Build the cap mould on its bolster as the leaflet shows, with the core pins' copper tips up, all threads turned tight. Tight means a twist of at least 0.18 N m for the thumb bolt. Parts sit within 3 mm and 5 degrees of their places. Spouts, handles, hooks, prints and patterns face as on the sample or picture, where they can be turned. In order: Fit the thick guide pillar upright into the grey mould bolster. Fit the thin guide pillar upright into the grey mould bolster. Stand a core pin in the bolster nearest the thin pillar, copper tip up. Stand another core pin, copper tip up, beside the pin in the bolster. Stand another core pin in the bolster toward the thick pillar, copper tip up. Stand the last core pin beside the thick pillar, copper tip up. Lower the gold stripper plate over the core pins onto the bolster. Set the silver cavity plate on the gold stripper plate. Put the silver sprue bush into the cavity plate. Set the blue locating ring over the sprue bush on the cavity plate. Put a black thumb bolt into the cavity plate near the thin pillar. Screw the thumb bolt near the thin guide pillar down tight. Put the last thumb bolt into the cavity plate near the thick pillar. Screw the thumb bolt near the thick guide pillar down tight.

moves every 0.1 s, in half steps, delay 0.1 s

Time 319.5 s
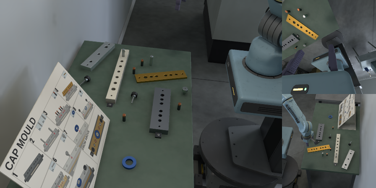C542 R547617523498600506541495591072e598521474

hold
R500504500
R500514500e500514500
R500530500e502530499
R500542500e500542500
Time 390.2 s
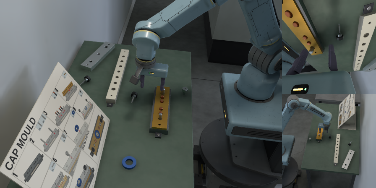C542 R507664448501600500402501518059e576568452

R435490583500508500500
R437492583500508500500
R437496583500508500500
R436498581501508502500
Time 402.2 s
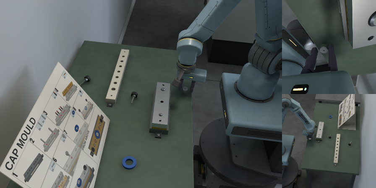C542 R546677459500600500403500524031e591558459

hold
hold
hold
hold
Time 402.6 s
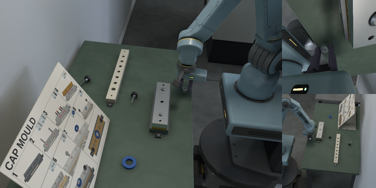C542 R546677459500600500403500524021e591558459

hold
hold
R500494500
R498486499
R494470493500504500500
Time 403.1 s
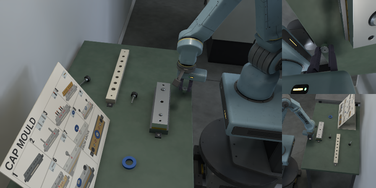C542 R546677459500600500403500524021e592557460

R486458485500508500500
R472448472500512500500
R460448459500518500500
R449452447500524500500
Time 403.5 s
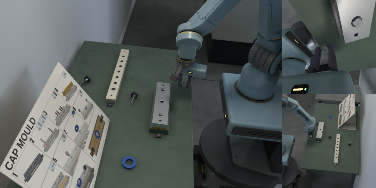C542 R543668455500600500404500529021e597556460

R443458440500528500500
R441470441500528500500
R443484440500528500500
R452502451500524500500
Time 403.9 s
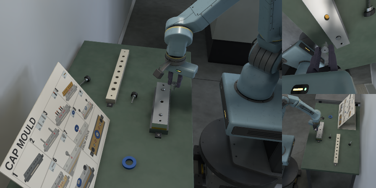C542 R531659443501600500412500547021e595558454

R464516464498518501500
R478518479498510501500
R491516490
hold
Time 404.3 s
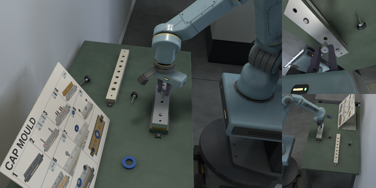C542 R523661435501600500419501559021e589563446

hold
hold
hold
R500502500501500502500
R500506500
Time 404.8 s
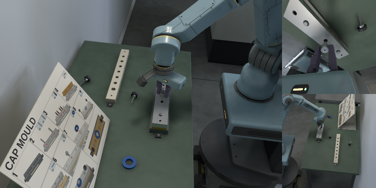C542 R523662435501600500419501559021e588563446

R500510500501502504500
R498512501
R500516500
R500520500
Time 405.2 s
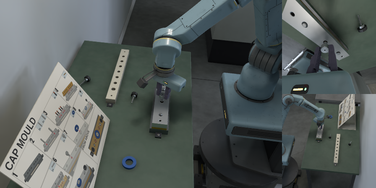C542 R523664435498600500420498560021e588564445

R500520500
R500518500
R500512500
R500508500
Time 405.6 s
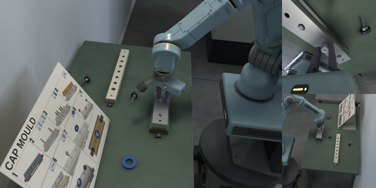C542 R523669435498600500420498560021e586565444

hold
hold
R500504500502498499510
hold
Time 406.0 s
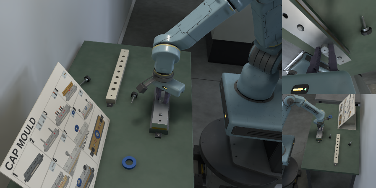C542 R523669435498600500420499560021e586566444

R499502498501500502500
hold
R500498500
R499494502
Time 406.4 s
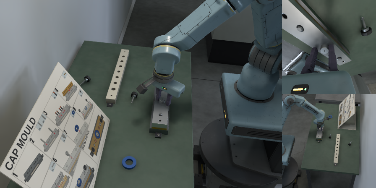C542 R522670435498600501420498560031e586566443

R496484499
R492472494
R486466477496502501521
R476468457495502503500
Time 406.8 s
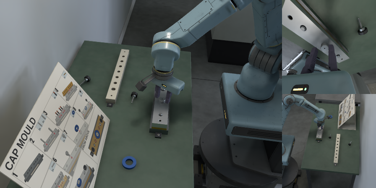C542 R521665434498600500420498560031e587565444

R466478434493502504500
R457492416491504506500
R454504411489504507500
R455508408489504507500
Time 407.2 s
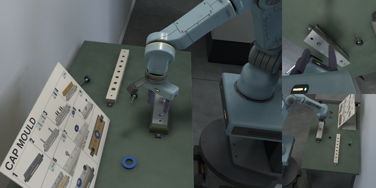C542 R513662418494600495421498562052e585568440

R454512409489504507500
R453518407489504507500
R454522411490504509500
R455526413490504509500
